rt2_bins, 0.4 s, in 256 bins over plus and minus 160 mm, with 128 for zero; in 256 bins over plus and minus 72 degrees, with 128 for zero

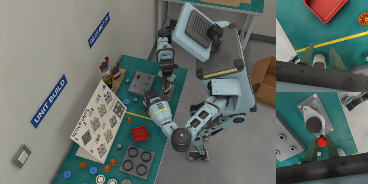R 357 26 125, -1 -1 -100, -88 47 0, 24. L 433 259 102, 0 0 -100, 75 -66 0, 40. Base. Camera 364 1060 1395, 11 -60 -79, -99 -13 -4

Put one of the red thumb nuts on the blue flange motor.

0 128 128 129 128 128 41 209 128 128 128 128 128 128 162 128 128 128
